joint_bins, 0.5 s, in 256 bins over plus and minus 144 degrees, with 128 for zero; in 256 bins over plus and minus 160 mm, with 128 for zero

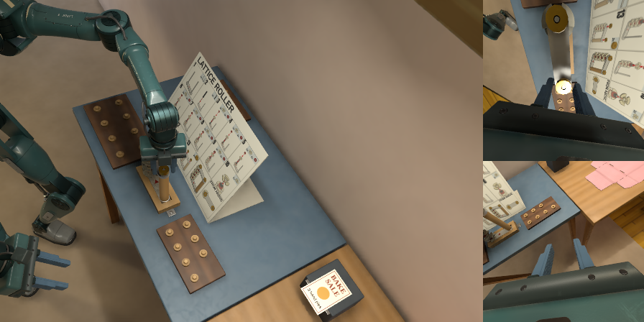R joints 115 68 -119 112 -97 37 18, 540 -256 217, 61 35 -71, 50 -87 0, 39. L joints 98 15 -102 59 -78 86 166, 586 106 173, 0 0 -100, 83 55 0, 38. Torso joints 385. Base. Camera 904 -462 1131, -12 58 -81, 92 37 13

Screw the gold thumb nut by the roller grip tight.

128 128 128 128 128 128 128 90 128 128 129 128 127 128 117 0 128 128 128 128
